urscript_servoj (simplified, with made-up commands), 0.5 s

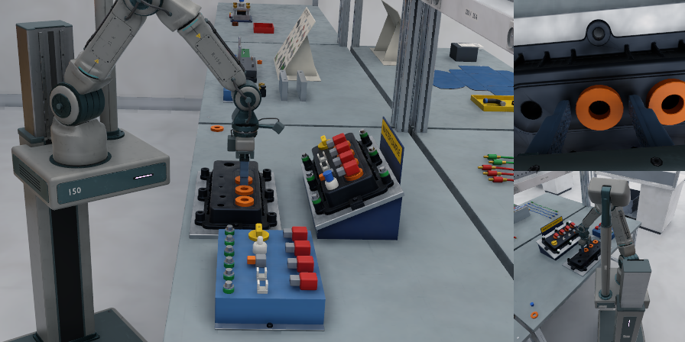R joints -23 32 25 115 -21 38 6, 391 313 75, 0 0 -100, 83 -56 0, 57. Torso joints 557. Base. Camera 1840 -726 780, -75 56 -36, 59 81 3
servoj([-0.4076, 0.5528, 0.4331, 2.0003, -0.3680, 0.6645, 0.1050])
rq_move(122)
set_torso([0.557])
set_base([0.000, 0.000, 0.0000])

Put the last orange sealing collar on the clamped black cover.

servoj([-0.4212, 0.4972, 0.4607, 2.0095, -0.3341, 0.7091, 0.1185])
rq_move(97)
set_base([0.000, 0.000, -0.0001])
